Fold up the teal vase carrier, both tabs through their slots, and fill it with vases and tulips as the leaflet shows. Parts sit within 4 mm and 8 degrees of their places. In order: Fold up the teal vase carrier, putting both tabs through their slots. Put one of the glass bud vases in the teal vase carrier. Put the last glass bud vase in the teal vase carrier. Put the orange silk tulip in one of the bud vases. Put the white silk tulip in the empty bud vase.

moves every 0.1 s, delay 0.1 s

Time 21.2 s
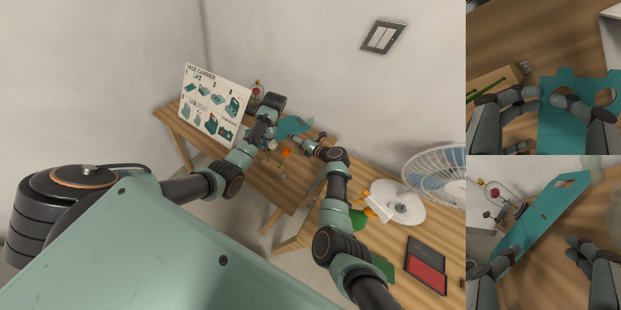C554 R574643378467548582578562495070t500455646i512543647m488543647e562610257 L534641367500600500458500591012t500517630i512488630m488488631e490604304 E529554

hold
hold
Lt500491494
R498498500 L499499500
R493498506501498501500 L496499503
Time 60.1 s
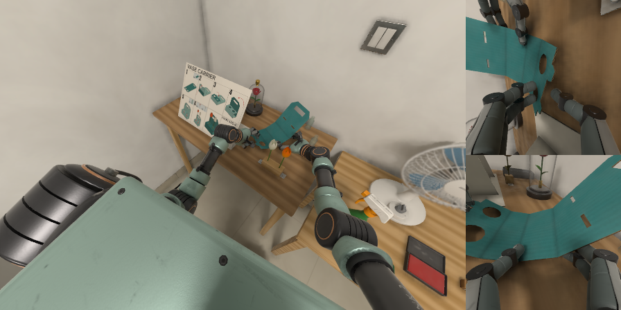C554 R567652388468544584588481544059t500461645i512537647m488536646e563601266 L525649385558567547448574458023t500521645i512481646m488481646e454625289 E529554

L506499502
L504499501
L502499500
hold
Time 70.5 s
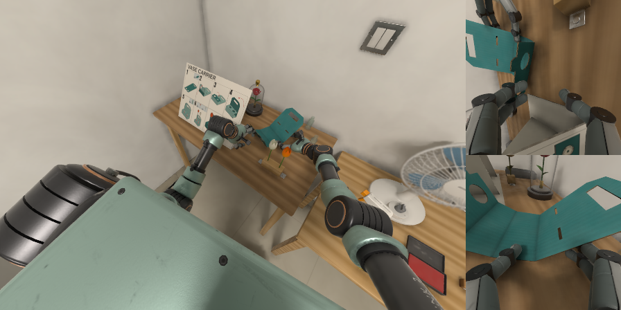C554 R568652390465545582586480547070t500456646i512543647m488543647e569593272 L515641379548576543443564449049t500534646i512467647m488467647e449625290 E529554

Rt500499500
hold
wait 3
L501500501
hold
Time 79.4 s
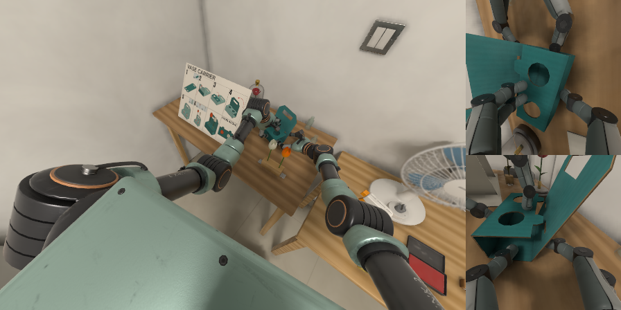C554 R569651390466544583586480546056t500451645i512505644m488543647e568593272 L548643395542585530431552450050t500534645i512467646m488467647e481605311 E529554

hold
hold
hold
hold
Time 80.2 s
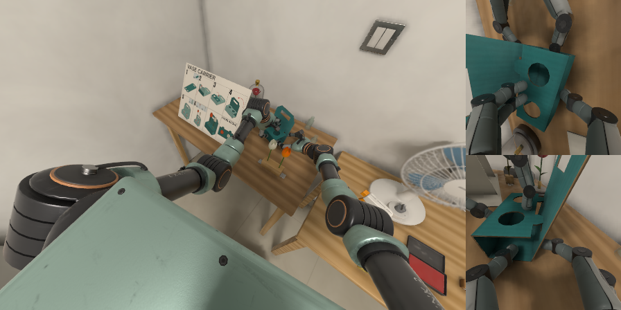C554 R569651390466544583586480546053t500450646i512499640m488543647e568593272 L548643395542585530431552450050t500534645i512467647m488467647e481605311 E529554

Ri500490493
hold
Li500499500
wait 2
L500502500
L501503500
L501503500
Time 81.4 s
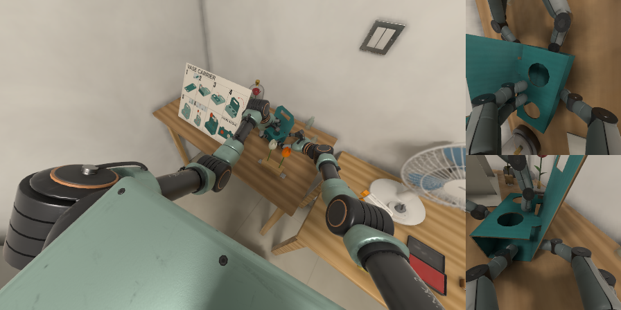C554 R569651390466544583586480546054t500450646i512498639m488543647e568593272 L548644395543585530431552450050t500535646i512467646m488467647e481605311 E529554

Lt500499500
hold
hold
hold
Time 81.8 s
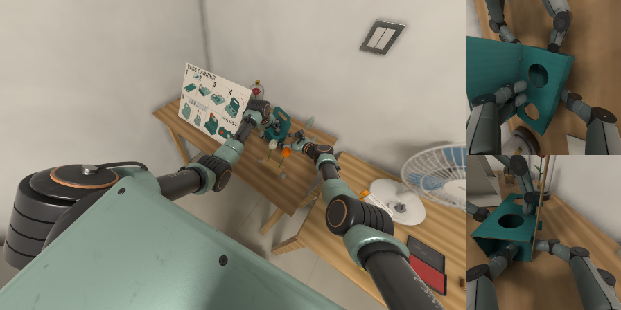C554 R569651390466544583586480546051t500450646i512494636m488543647e568593272 L548645395542585530431552450051t500535646i512467647m488467647e482605311 E529554

L501499501
L502499502t500498500
hold
Lt500497499
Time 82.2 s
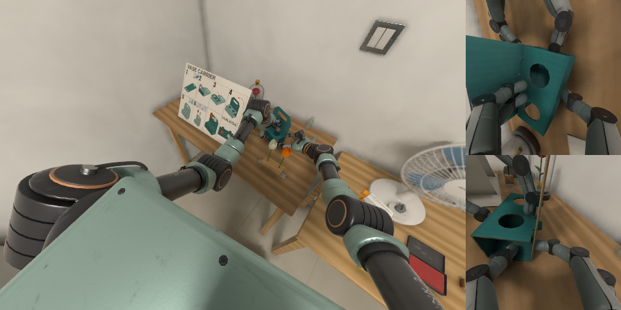C554 R569651390466544583586480546051t500450646i512494636m488543647e568593272 L548645396542586530431552450052t500536646i512467647m488467647e482605311 E529554

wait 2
L502499501
L504499502t500496500
hold
Lt500496500i500501500m500501500
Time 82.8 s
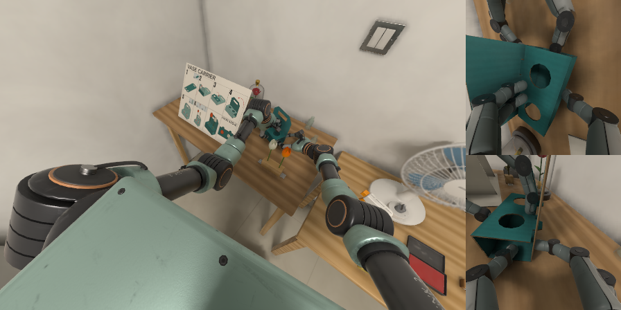C554 R569651390466544583586480546051t500450646i512494636m488543647e569593272 L549645396542586530430551450053t500537646i512467647m488467647e483604312 E529554

Lt500493499i500505499m500505499
hold
hold
L502500501i500502500m500503500
Ri500494492 Lm500502500
Ri500490490
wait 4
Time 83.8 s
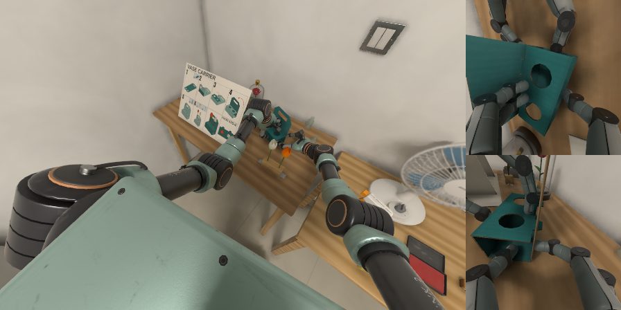C554 R569651390466544583586480546051t500450646i512494634m488543647e569593272 L549645396542586530430552450051t500537646i512469646m488469646e483604312 E529554

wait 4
Rt500496500i500495496 L500500500
Rt500501500i500499500 L498499499
Rt500498500i500501500m500502500 L498499499
Rt500496500i500502500m500503500 Lt500493499i500503500m500503500
Rt500494500i500502500 Lt500495500
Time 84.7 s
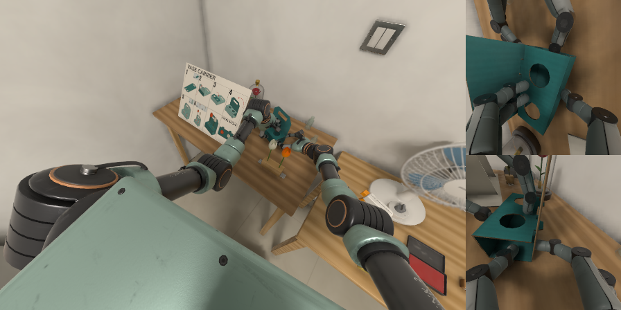C554 R569651390466544583586480546051t500452645i512496635m488544647e568593272 L548645396542585530431552450047t500535645i512470646m488470646e482605311 E529554

Rm500499500 Lt500496500i500501500m500501500
Rt500492500 Lt500497500
Rt500491500 Lt500498499i500499500
Rt500489500i500500499 Lm500499500
Rt500488500
Rt500487500 Lt500498500
Rt500486499
Rt500486499 Lt500499500i500497500m500497500
Rt500485498
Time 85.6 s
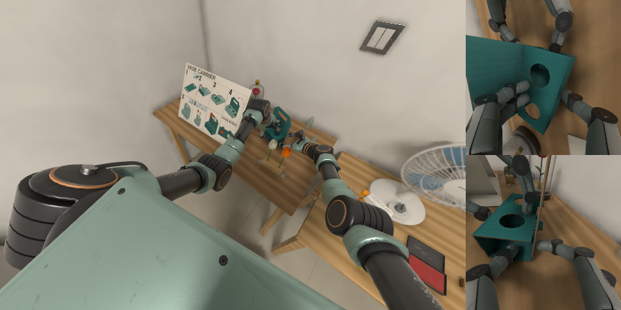C554 R569651390466544583586480546053t500450646i512498635m488543647e568593272 L548645396542585530431552450049t500536645i512469646m488469646e482605311 E529554

R495509495t500500499i500533512m500495500 Lt500498500
R496504496t500509500i500540512
R498500496t500499500m500499500 Lt500497500
R501495498t500502500i500512501m500497500
R502493498t500508499i500497499m500493499
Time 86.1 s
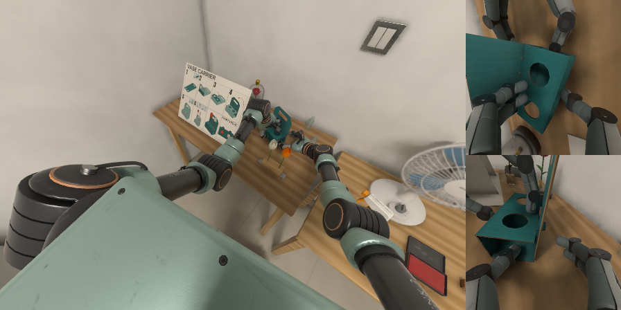C554 R568651389466545582586480547064t500455646i512532646m488540647e567596270 L549645395542585530431552450050t500535646i512467646m488468646e482605311 E529554

R500494498t500519498i500487498m500486498 L498496497t500500499
R500496496t500526495i500482496m500481496 L496493496t500501500
R501496493t500498500i500509501m500505501 L494489495
R503497489 L493487494
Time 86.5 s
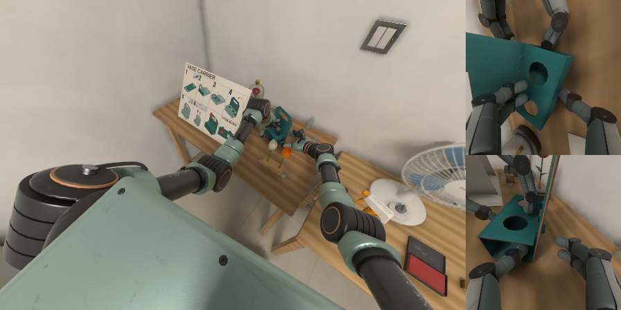C554 R569650389466546582586478547031t500475643i512521644m488525644e566599267 L547643395542585530431552450049t500534645i512467646m488468646e481606309 E529554

R503498486 L493485494
R502497484t500495501 L493486494
R500496485 L495490496
R500496488 L497494497
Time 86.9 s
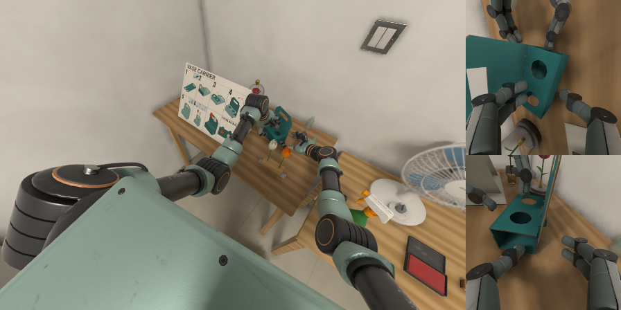C554 R570649384466546582586478547059t500461645i512537647m488537647e563605262 L545638393542585530431552450050t500534645i512467646m488468646e480607308 E529554

R500496492
R500496496 L499499499
R499497498
hold
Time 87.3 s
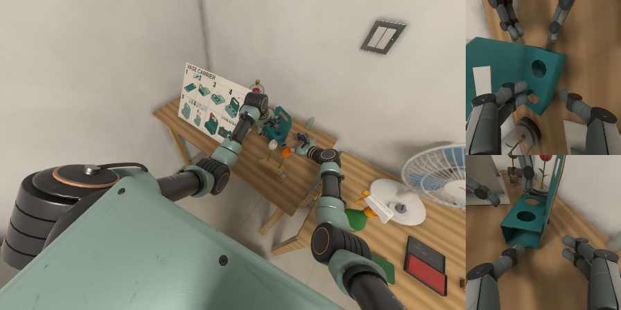C554 R570648381467545583586478547060t500461645i512538647m488538647e562609259 L544636392542585530431552450050t500534645i512467646m488468646e480607308 E529554

hold
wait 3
R500499499 L499498498
hold
R500499499
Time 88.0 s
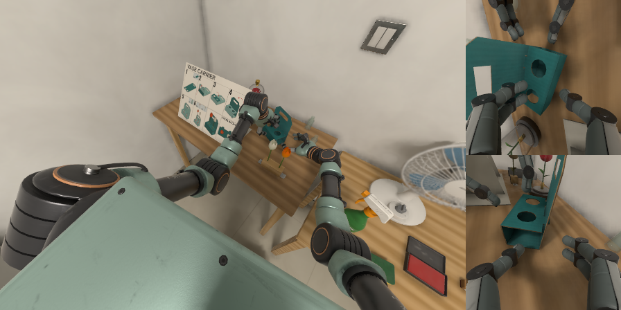C554 R570648381466545582586478547060t500461645i512538647m488538647e562609258 L544636392542585530431552450050t500534645i512467646m488468646e480607308 E529554

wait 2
R500484498t500506500i500494500m500494500 L496486485499501500500
R502469496t500512500i500488500m500488500 L492474470497502499500
R510461491498502499500t500512500i500488500m500488500 L490470464497503497500
R520461487496505497500t500504499i500497499m500497499 L490472463499504496500
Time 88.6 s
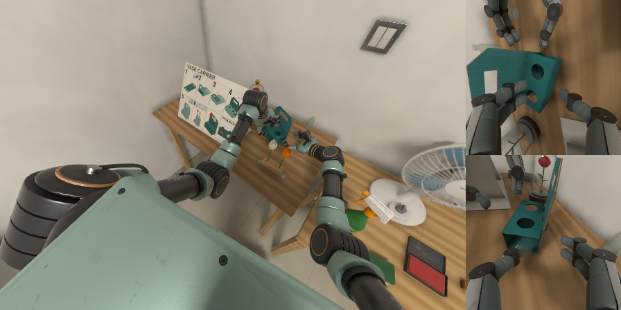C554 R571640380467546582586478547045t500469646i512530647m488531647e560610257 L542629384544586527430552450050t500534645i512467646m488467646e479611303 E529554

R528467484494510496500t500515496i500489497m500488497 L491477466501505496500
R533472480493514496500t500504499i500497499m500497499 L492482470502505496500
R535474476494516496500t500515496i500488498m500488498 L494487479502503497500
R534474473495516496500t500496502i500502502m500502502 L497492488501502498500
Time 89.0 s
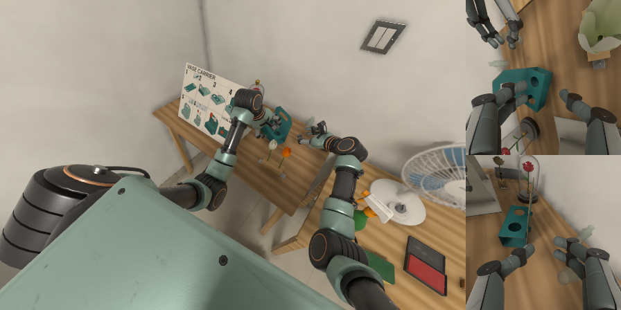C554 R585626372483555582591477534026t500479644i512522645m488522645e561613254 L538620371551582526431557456050t500534645i512467646m488467646e477616296 E529554

R531475470496516497500i500503502 L499496494
R528475467498516498500 L499498497500501500500
R523475463500516500500m500502500 L499499498
R517475460502516502500
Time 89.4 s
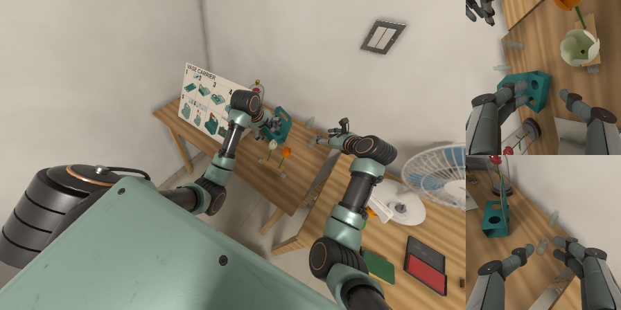C554 R598615359505559581596475512031t500476645i512524647m488524647e560617248 L538619369552581526431558457050t500534645i512467646m488467646e477616296 E529554

R513476464502513502500
R510480470502509502500
R506486480501506502500
R504492489501504501500
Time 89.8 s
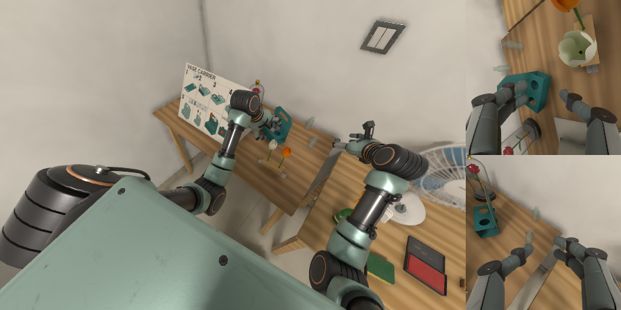C554 R604607346517557581597478495031t500475645i512524647m488524646e561620243 L538619369552581526431558457050t500534645i512467646m488467646e477617296 E529554

R502495495
R500497497
R499498498500500500500
hold
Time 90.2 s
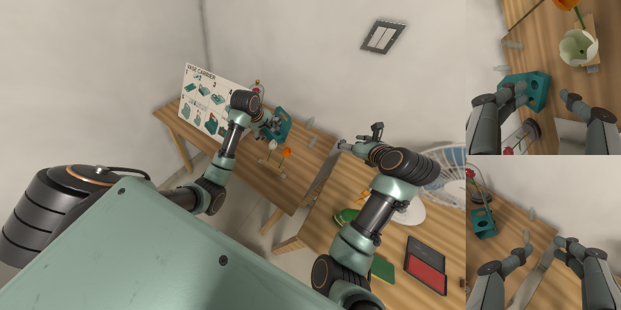C554 R605604342519556580597479492031t500475645i512524647m488524646e561620242 L538619369552581526431558457050t500534645i512467646m488467646e477616296 E529554

hold
B500500501
B499500507
B498501517
B497502530
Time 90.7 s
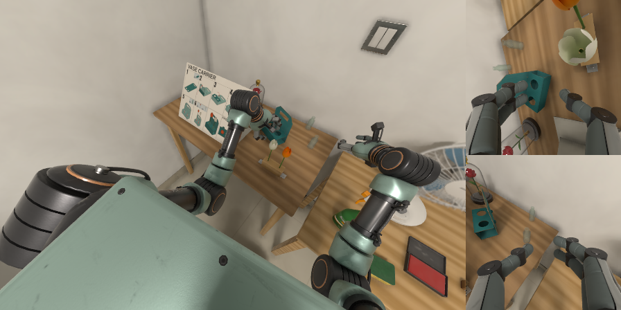C554 R605604342519556580597479492031t500475645i512524647m488524646e560620242 L538619369552582526431558457050t500534645i512467646m488467646e476616296 E529554

R498498499500500500500 B495503543
R498499500 B494503554
B493503560
B492503567
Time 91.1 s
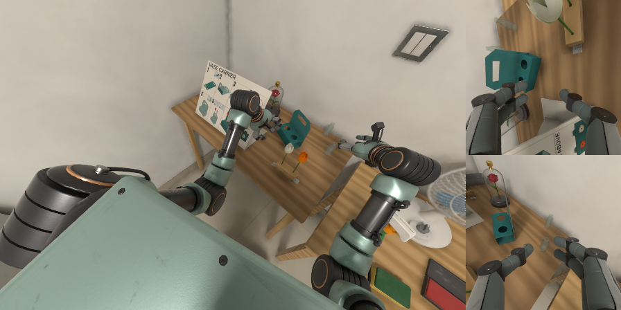C554 R605604342519556580597479492031t500475645i512524647m488524646e560620243 L538619369552581526431558457050t500534645i512467646m488467646e475616295 E529554

B491504572
B491504576
B491504576
B492504574
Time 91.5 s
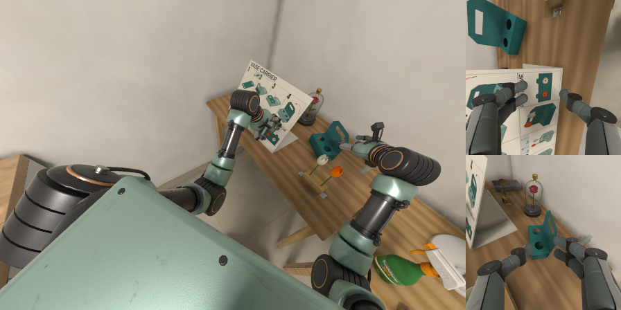C554 R605604342519556580597479492031t500475645i512524647m488524646e560620243 L538619369552581526431558457050t500534645i512467646m488467646e474616295 E529554

B493504569
B493503564
B493502554
B495502544
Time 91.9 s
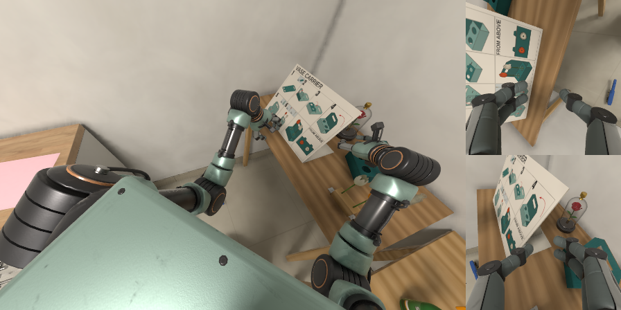C554 R605605342519557580597479491031t500475645i512524647m488524646e561620242 L538619369552581525431558457050t500534645i512467646m488467646e475616295 E529554

B496502534
B498502521
B499501508
R501499499
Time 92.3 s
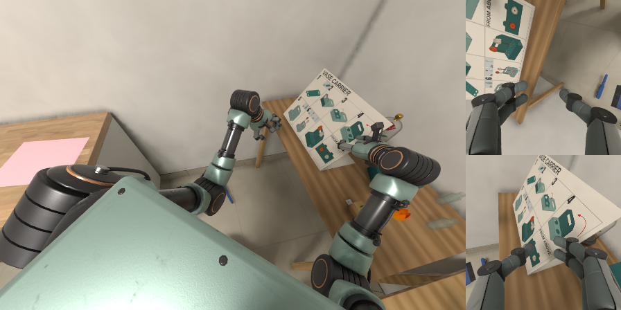C554 R605604342519556580597479491031t500475645i512524647m488524646e562620242 L538619369552581526431558457050t500534645i512467646m488467646e477617296 E529554

hold
hold
hold
hold
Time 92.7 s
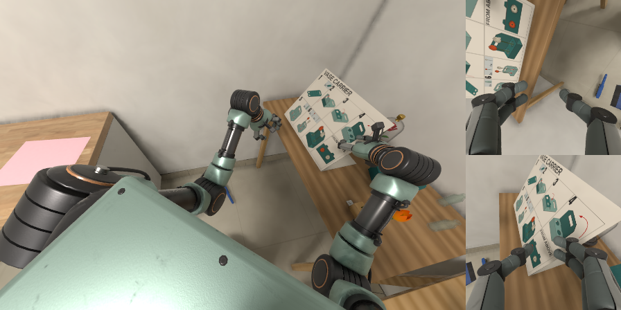C554 R605604342519556580597479492031t500475645i512524647m488524646e561620242 L538619369552581526431558457050t500534645i512467646m488467646e477616296 E529554

hold
hold
E498500
E485496
E459489
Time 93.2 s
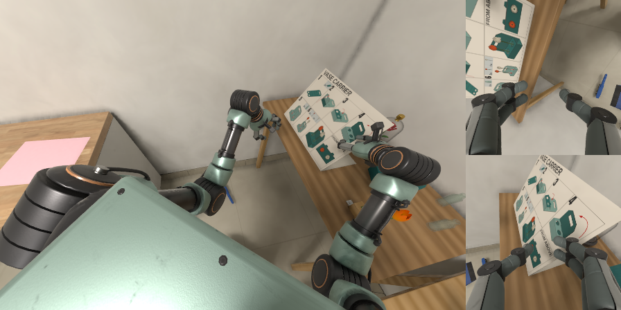C554 R605604343519556580597479492031t500475645i512524647m488524646e561620242 L537619369552581526431558457050t500534645i512467646m488467646e477616296 E529554

E427481
E395473
E371466
E355462
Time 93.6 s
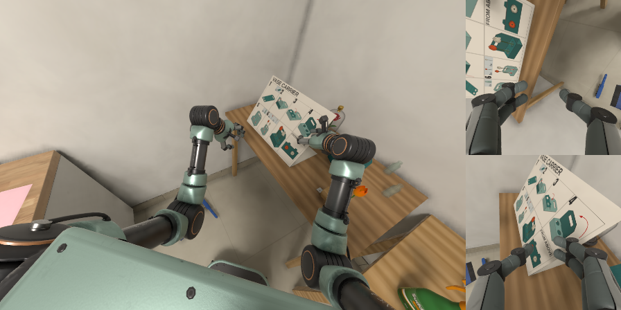C549 R564606370492556582595479524031t500475645i512524647m488524646e555622260 L491620373541581541448558437050t500534645i512467646m488467646e457618284 E510549

E351461
E359463
E376468
E402474
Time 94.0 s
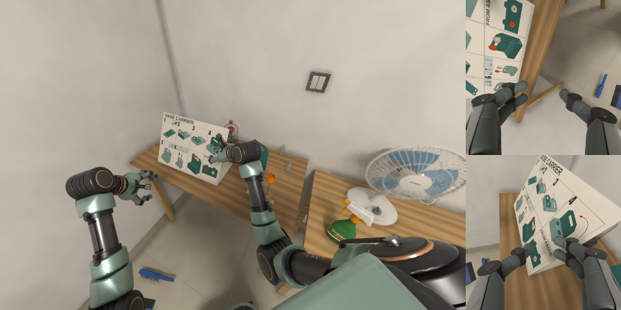C539 R468609380445556562562479575031t500475645i512524647m488524646e526625286 L408624339509581557496558419050t500534645i512467646m488467646e433622248 E474539

E435483
hold
hold
hold
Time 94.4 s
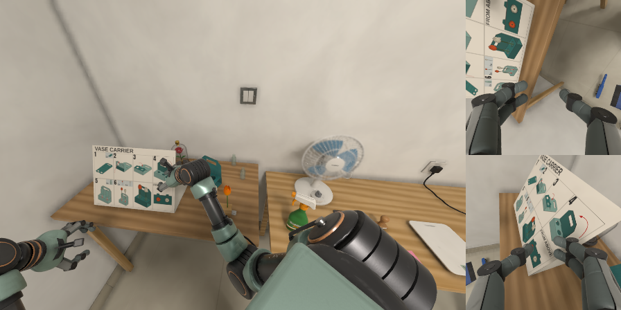C535 R427611364430556543539479590031t500475645i512524647m488524646e508627291 L380626309492581557519558421050t500534645i512467646m488467646e430623228 E457535

hold
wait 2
R503499502
R514500516500502500500
R527502531500505500500
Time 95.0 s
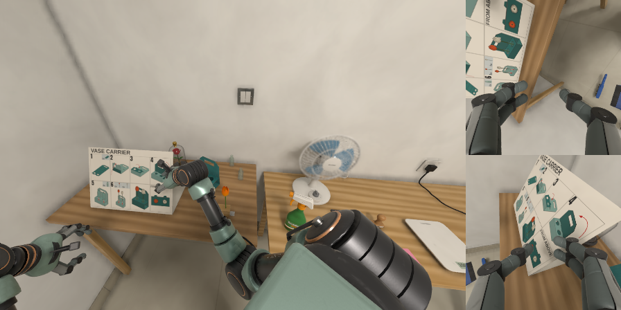C535 R426611365430556543538479590031t500475645i512524647m488524646e509627292 L380626308492581557519558421050t500534645i512467646m488467646e430623228 E457535

R533501539501510499500
R534500541501514499500
R531498539501515498500
R531497538501515498500
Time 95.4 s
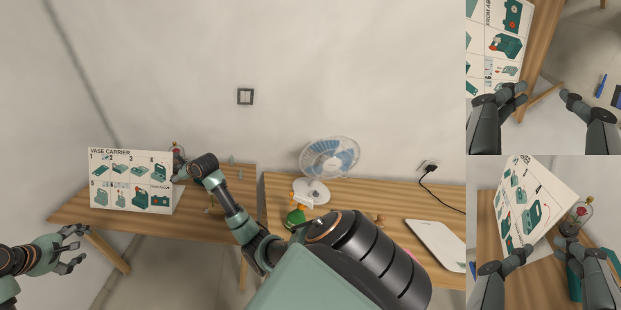C535 R439612380437557553550478584031t500475645i512524647m488524646e521626304 L380625308492581557519558421050t500534645i512467646m488467646e430623227 E457535

R532497538500515498500
R532498538500515498500
R533499538501515498500
R533500537501514498500
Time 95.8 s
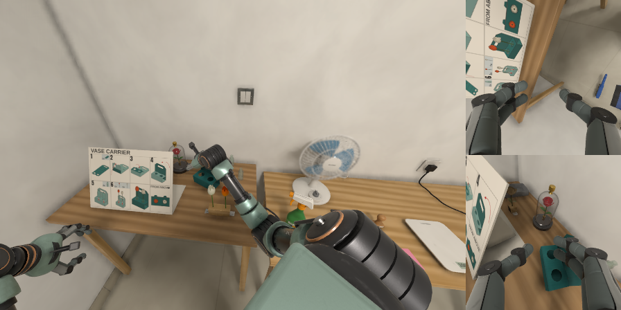C535 R453612398452559565567476571031t500475645i512524647m488524646e529622315 L380626308492581557519558421050t500534645i512467646m488467646e430623227 E457535

R534500536500514498500
R535501535500514497500
R536503534500514496500
R535506532500513496500
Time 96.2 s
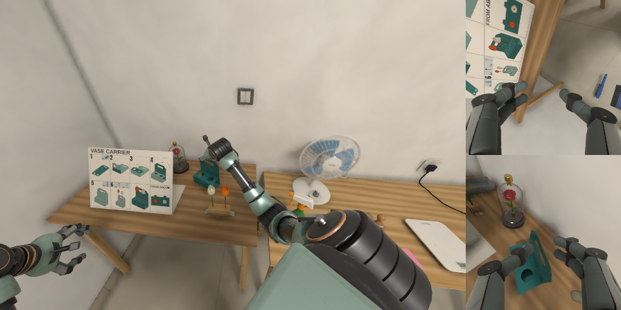C535 R470613417471560575580473553031t500475645i512524647m488524646e536616324 L380625308492581557519558421050t500534645i512467646m488467646e430623227 E457535

R536510531500513495500
R538515529500513494500
R534523524500513493500
R528528520500512493500
